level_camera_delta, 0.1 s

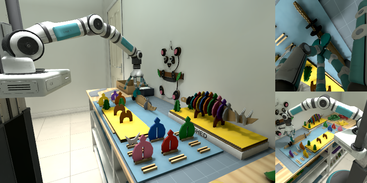R -8 236 1162, 0 100 -2, 39 -1 -92, 2, tips 0 -8 146, 100 -32 140, 6 8 146, -6 8 146, -89 -29 145. Base. Camera 371, 0 22 97, 100 1 0

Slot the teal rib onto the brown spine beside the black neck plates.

R500509500500500500503t500521485i500500500m488483486r511485488l500500500 B500500500
